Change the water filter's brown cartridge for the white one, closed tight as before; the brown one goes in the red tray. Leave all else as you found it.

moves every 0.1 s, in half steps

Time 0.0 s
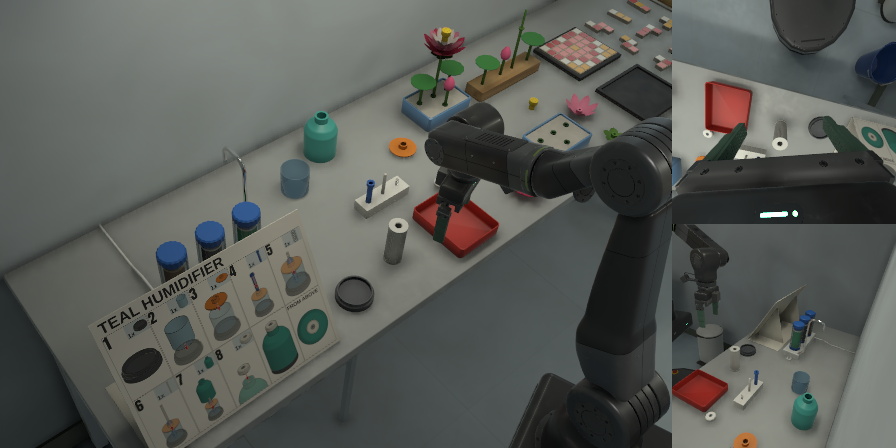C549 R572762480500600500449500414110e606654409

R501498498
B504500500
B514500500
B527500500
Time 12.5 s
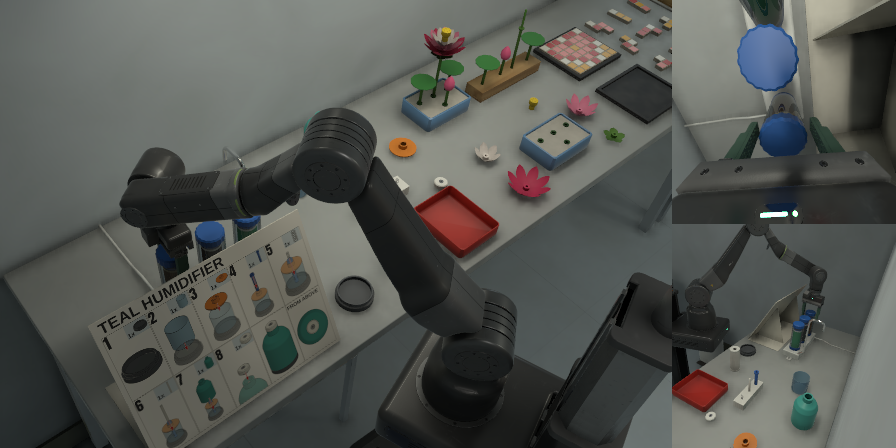C549 R439779463500600500549500413073e510672428

R503498499500600500500
R503498499500600500500
R503498499500600500500
R502498501500600500500
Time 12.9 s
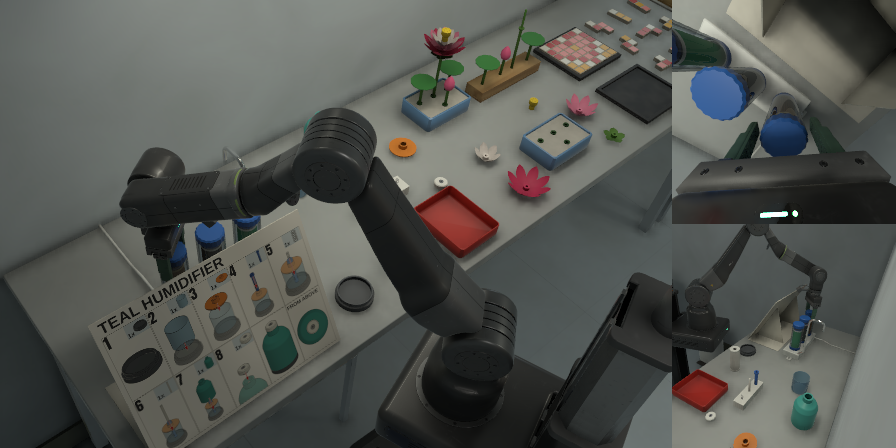C549 R439779463500600500476500403073e510672428

R502500501500600500500
R502500501500600500500
R503498499500598500500
R503498499499598502500
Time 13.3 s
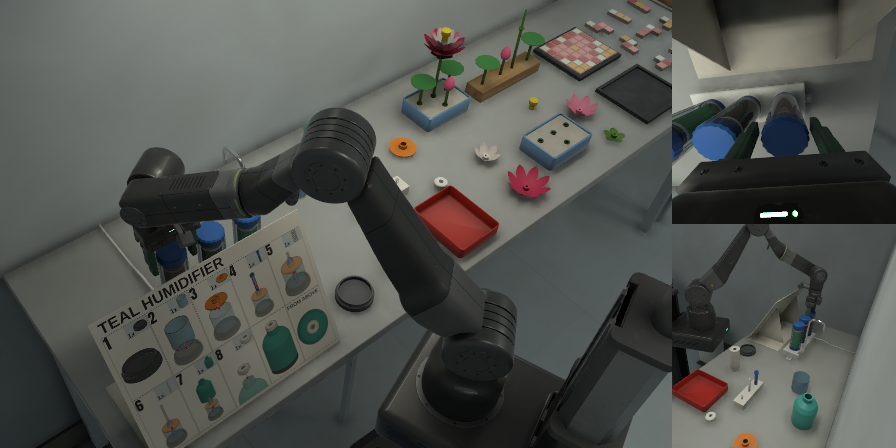C549 R439779463500600500417500445073e510673429

R503498499501594503460
R502498501500570500460
R502498501500540500460
R502500501500518500500
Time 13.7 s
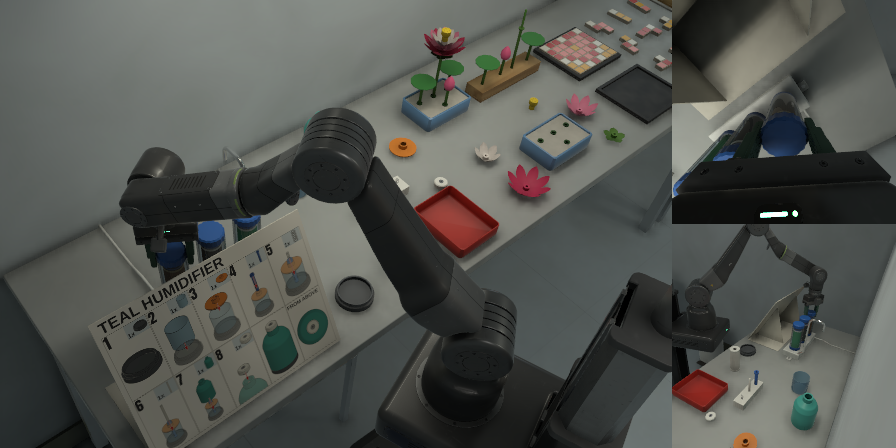C549 R438779463500600500401500485058e510672428

R504498500500506500460
R504498500500500500490
R504498500500498500490
R504498500500498500490
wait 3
R504498500500472500500
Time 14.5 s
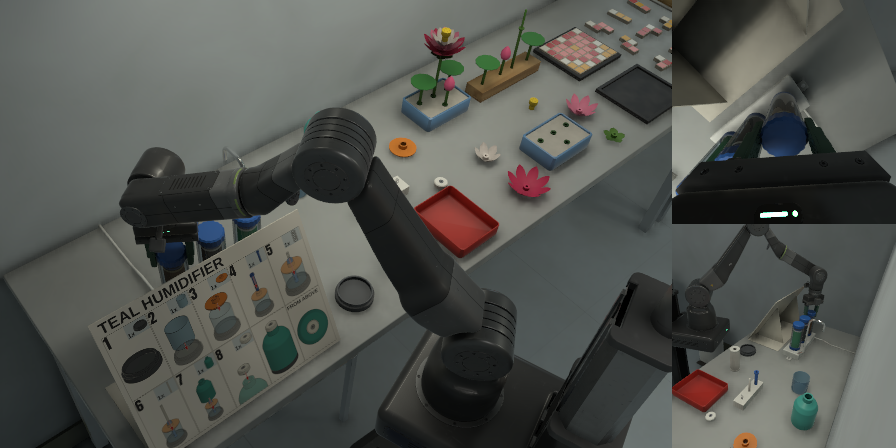C549 R438779463500600500401500488058e510672428

R504498500500442500500
R504498500500418500500
R504498500500400500500
R504498500500392500500
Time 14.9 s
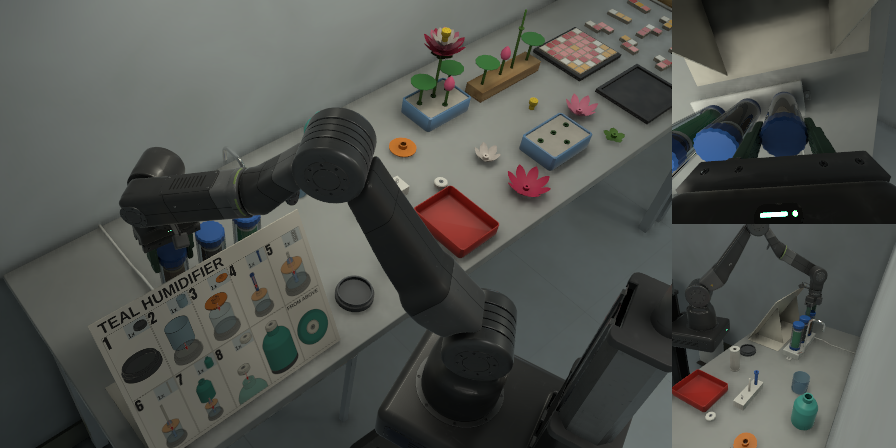C549 R438779463500600500423500437058e510672429

R504498500500390500500
R503498499500388500500
R503498499500388500500
R503498499500390500500
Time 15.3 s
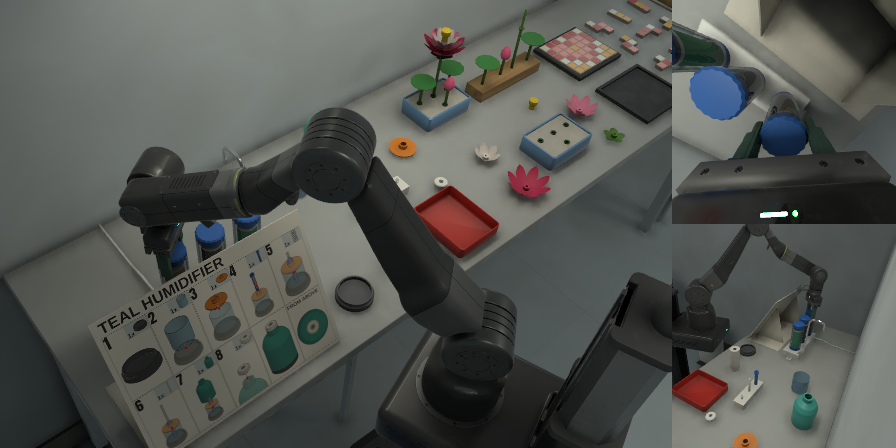C549 R438779463500600500494500400058e510672429

R503498499500392500500
R503498499500392500500
R503498499500392500500
R503498499500392500500
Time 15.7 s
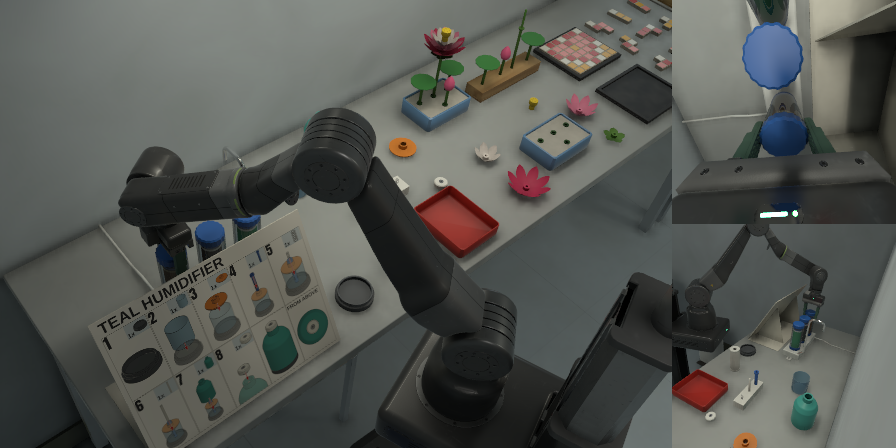C549 R438779463500600500568500427058e510673428

R503498499500392500500
R503498499500392500500
R503498499500392500500
R503498499500392500500
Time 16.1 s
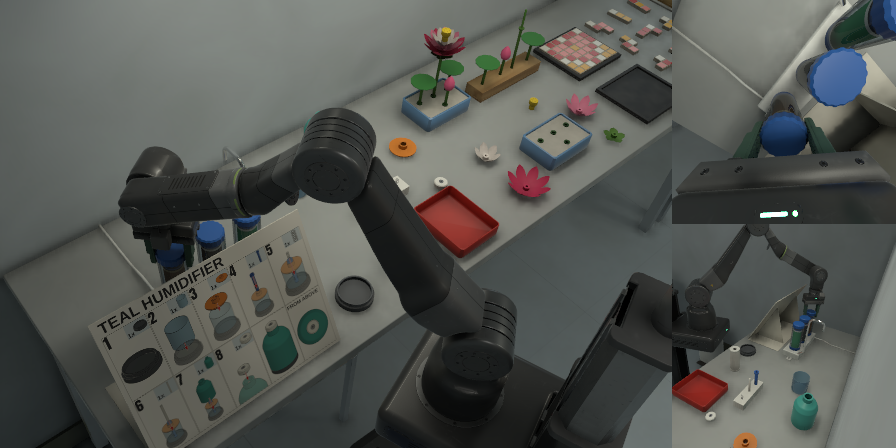C549 R438778463500600500600500500058e510672428

R503498499500392500500
R503498499500392500500
R503498499500396500500
R503498499500416500500
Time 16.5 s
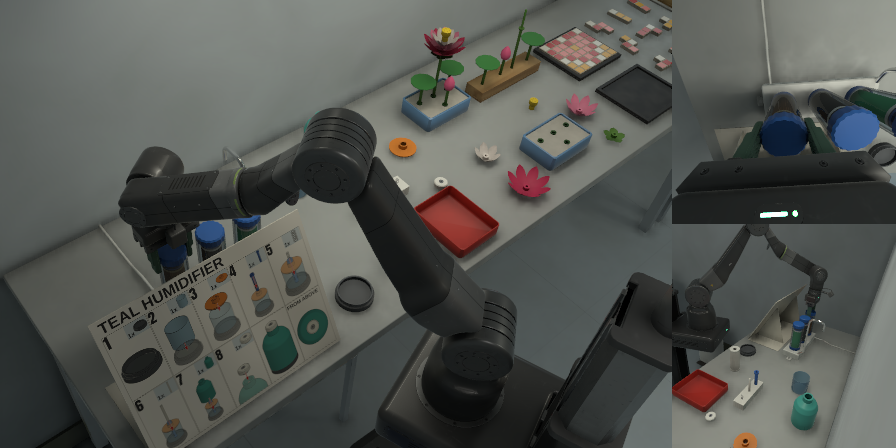C549 R438778463500600500570500572058e510672428

R503498499500440500515
R503498499500466500500
hold
hold
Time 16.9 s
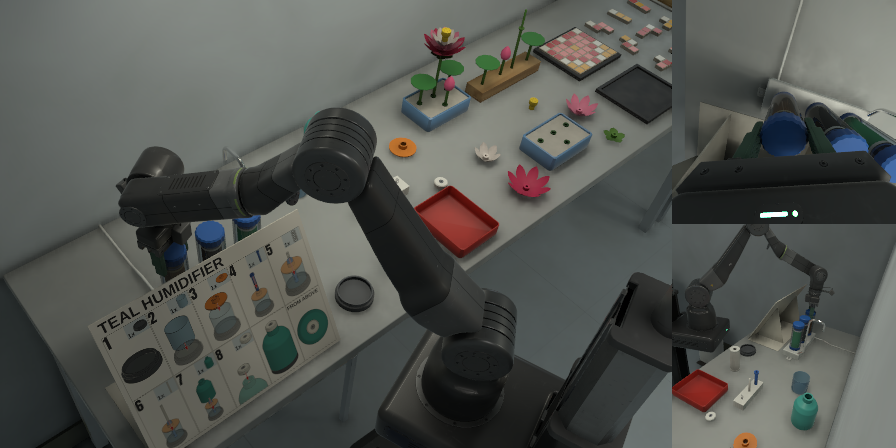C549 R438778463500600500546500589058e511672428

hold
hold
R502498501500506500500
R502498501500528500500
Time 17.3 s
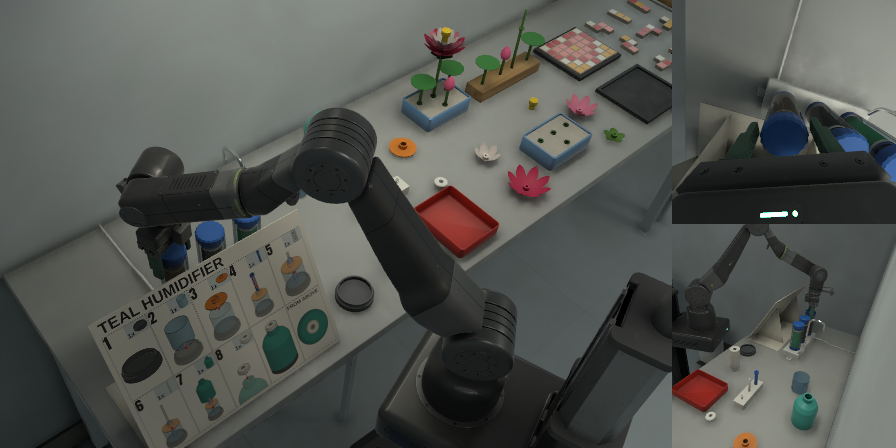C549 R438778463500600500547500588073e511672428

R502498501499552502500
R503500499499578502500
R503498499500596500500
R503498499500602500500
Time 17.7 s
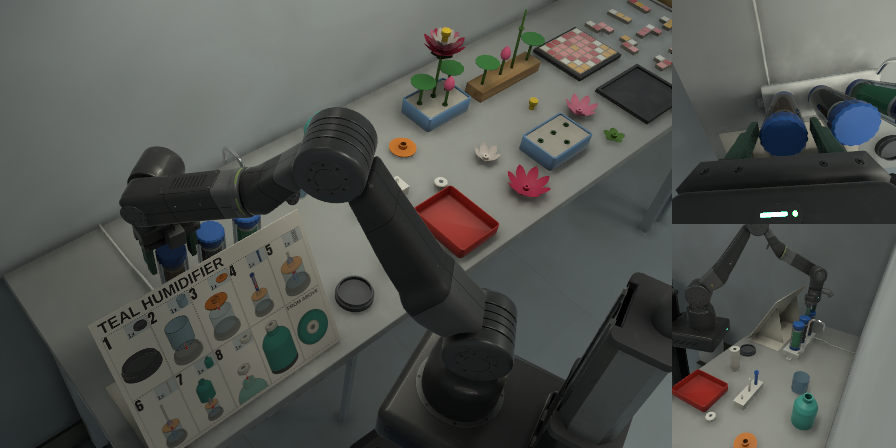C549 R438778463500600500587500550073e511672428

R502498501500602500500
R502498501500602500500
R503498499500604500500
R503500499500604500500
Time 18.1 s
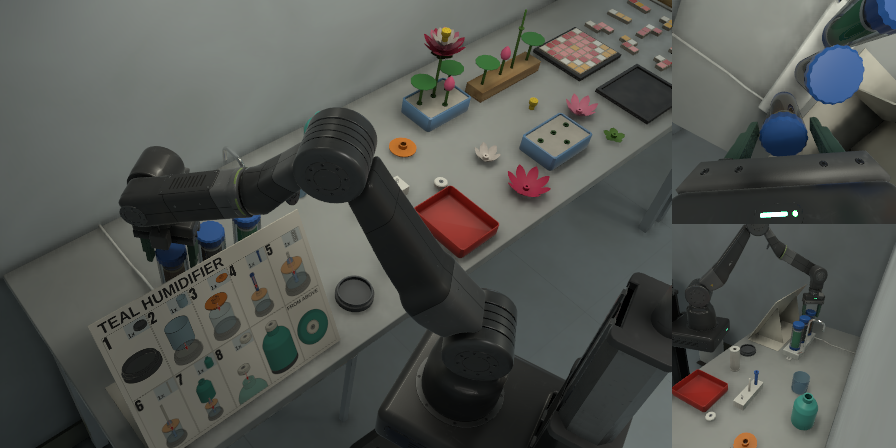C549 R438778463500600500597500475073e511672428

R503498499500602500500
R502498501500602500500
R502498501500604500500
R502500501500604500500
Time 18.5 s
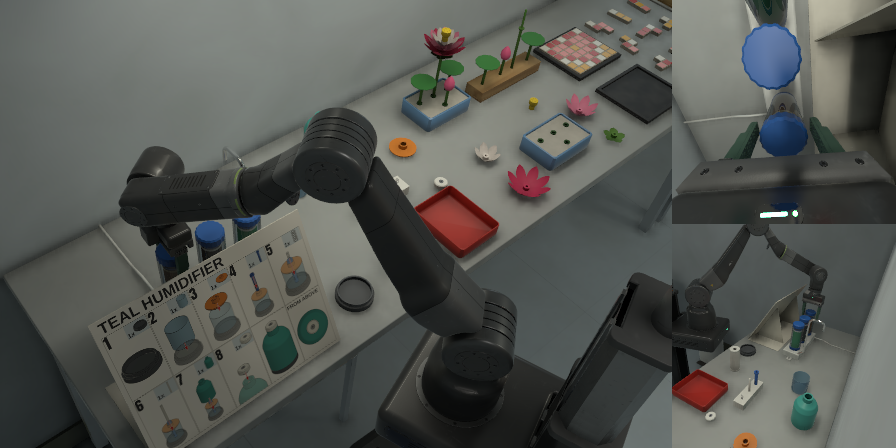C549 R438778463500600500552500414073e511672428

R503498499500604500500
R503498499500604500500
R503498499500598500460
R502498501500570500460
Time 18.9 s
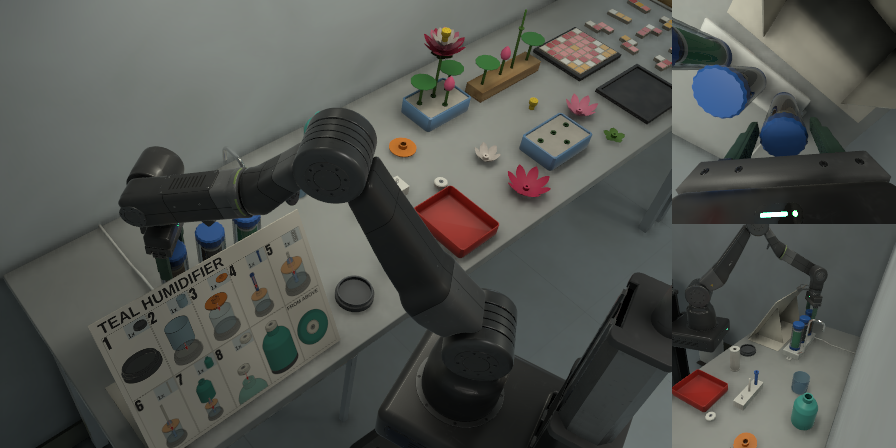C549 R438778463500600500478500403073e510672428

R502498501499540502460
R503500499499518502500
R503498499500506500460
R503498499500500500490
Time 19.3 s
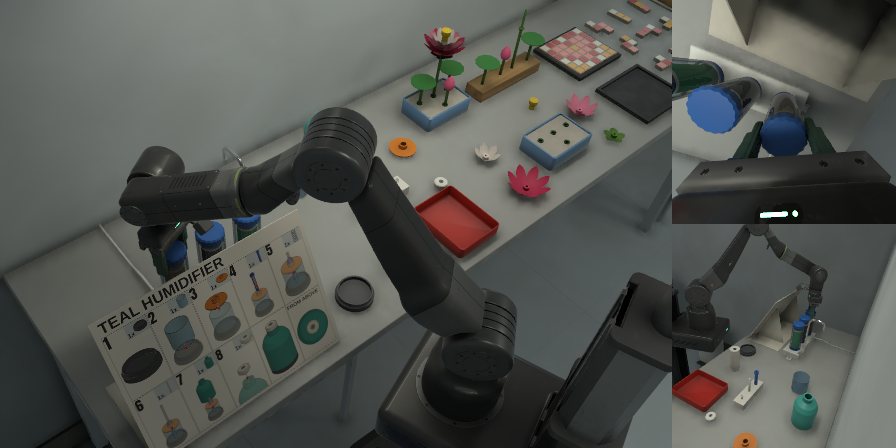C549 R438778463500600500460500409058e511672428

R503498499500498500490
R503498499500500500490
hold
hold
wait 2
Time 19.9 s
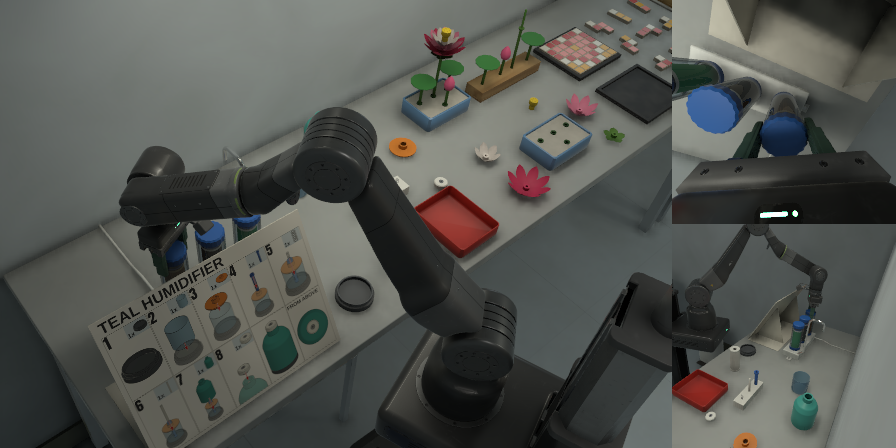C549 R438778463500600500460500408058e511672428

R503498499500472500500
R503498499500444500500
R503498499500422500500
R503498499500408500500
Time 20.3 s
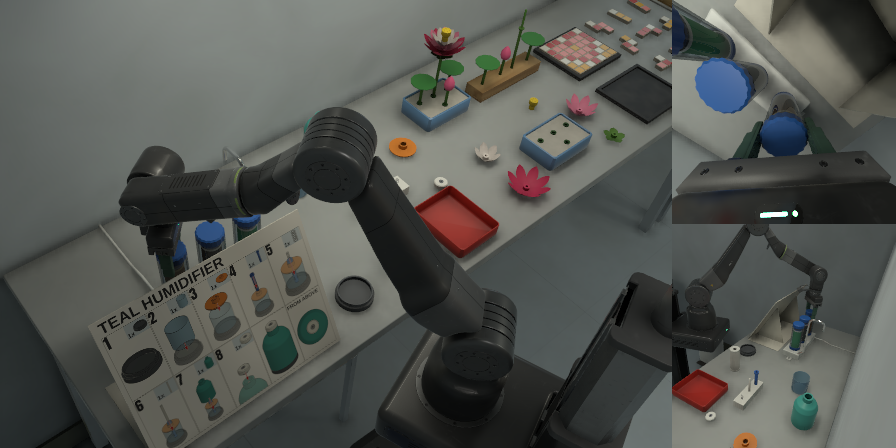C549 R438778463500600500495500400058e511672428

R503498499500402500500
R503498499500400500500
R503498499500400500500
R503498499500400500500
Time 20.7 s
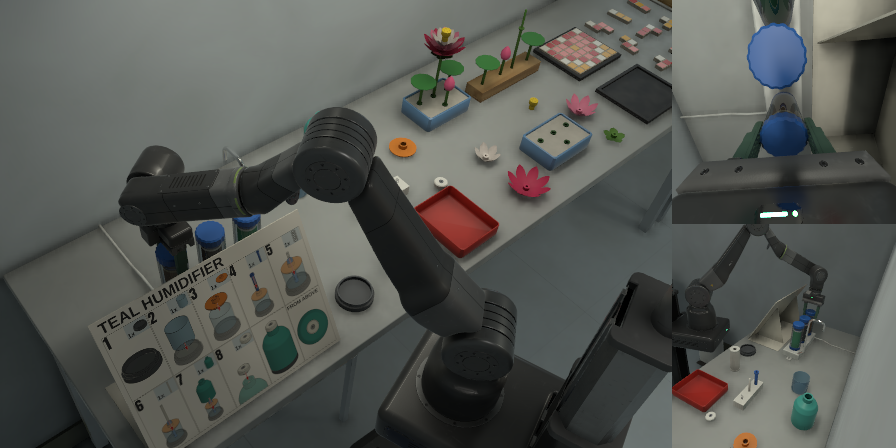C549 R438778463500600500571500430058e511672428

R503498499500400500500
R503498499500402500500
R503498499500402500500
R503498499500400500500
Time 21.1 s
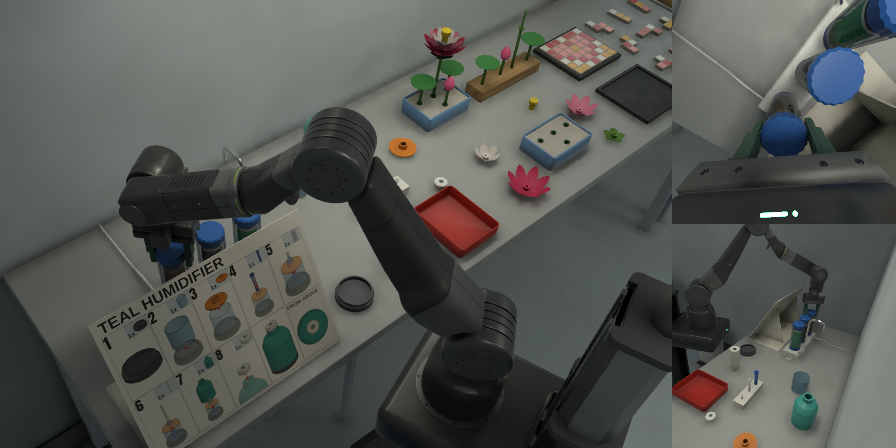C549 R438778463500600500600500497058e511672428

R503498499500400500500
R503498499500400500500
R503498499500400500500
R503498499500404500500
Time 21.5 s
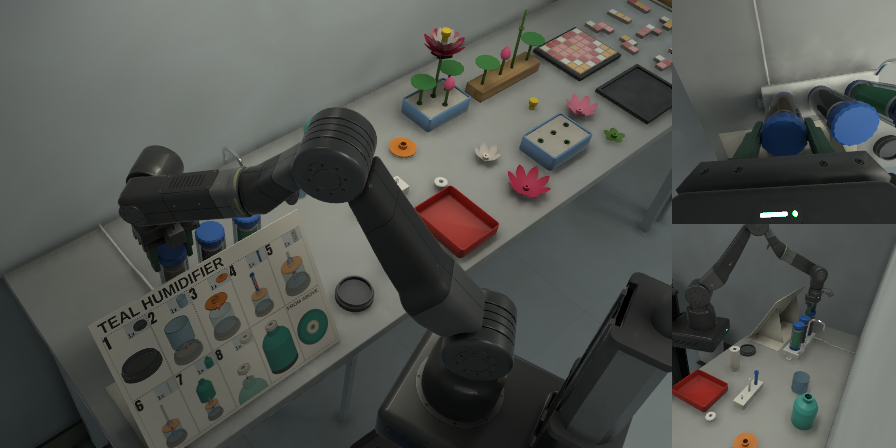C549 R438778463500600500575500566058e511672428

R503498499500420500500
R503498499500440500500
R503494499500468500500
R503490499
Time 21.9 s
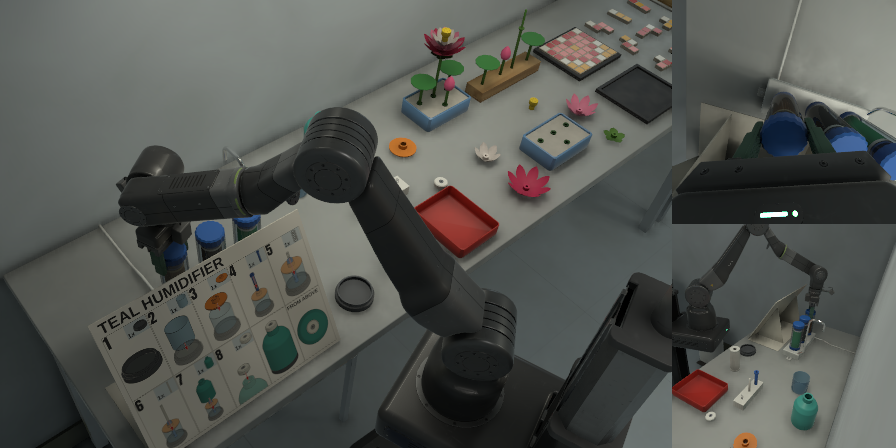C549 R438777463500600501547500588058e511672428

R503490499
hold
hold
hold
R502486501
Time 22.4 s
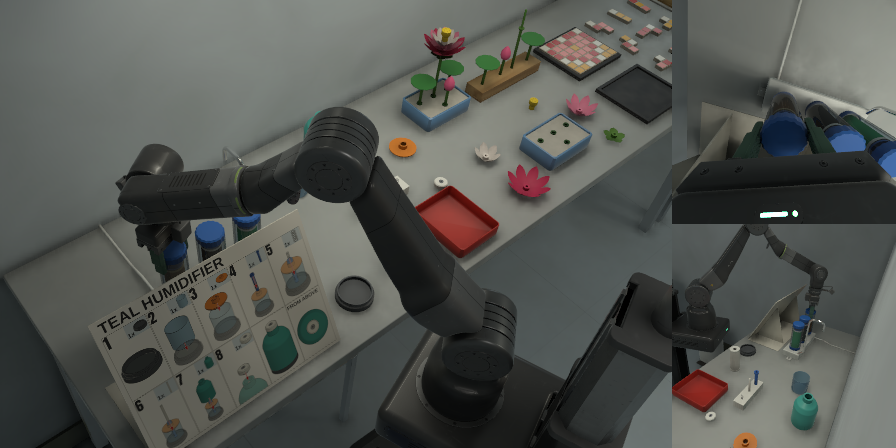C549 R438777463500600500547500588058e511672428

R502470501
R503448499
R503432499
R503422499
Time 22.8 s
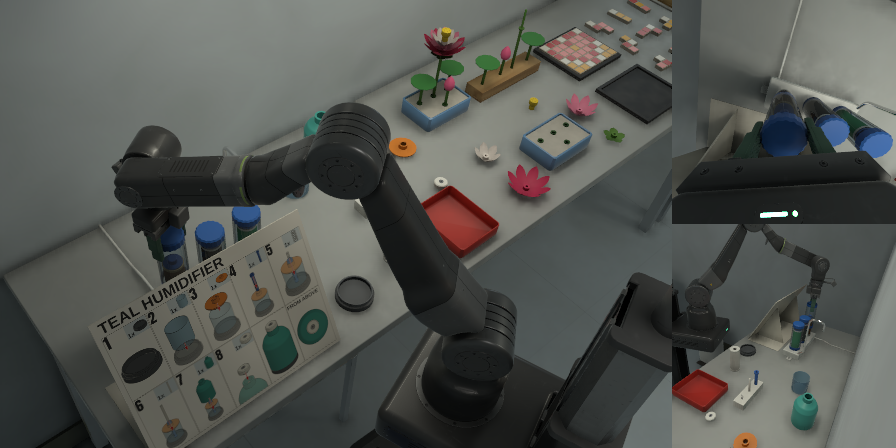C549 R438765463500600500547500588058e515669427

R503420499
R502418501
R500422500
R485434499
